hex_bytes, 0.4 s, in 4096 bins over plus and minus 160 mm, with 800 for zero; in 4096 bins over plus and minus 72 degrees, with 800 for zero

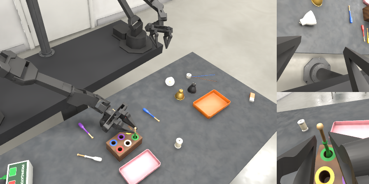R 21 763 529, 83 29 -48, -50 -1 -87, 20. L 161 687 1019, 8 72 -69, -83 -34 -45, 66. Camera 855, 4 72 70, 100 -6 0

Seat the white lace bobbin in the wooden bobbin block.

84C8546CF7CE7FA86AB57800800800800800800000
